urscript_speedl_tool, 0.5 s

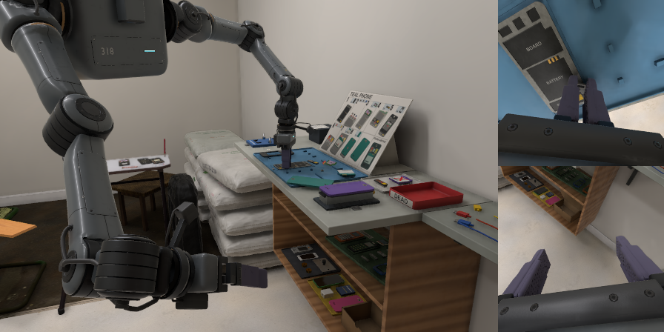R -34 352 524, 59 52 61, 81 -37 -46, 94. L 130 389 1322, 0 100 0, -33 0 -94, 12. Base. Camera 412, -1 28 96, 100 3 0

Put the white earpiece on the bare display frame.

speedl(in_tool([0.000, 0.000, 0.000, 0.00, 0.00, 0.00]), a=5) # right
rq_move(0) # right
speedl(in_tool([0.040, -0.075, -0.057, 0.00, 0.00, -0.47]), a=5) # left
rq_move(229) # left
set_base([0.000, 0.000, 0.000])
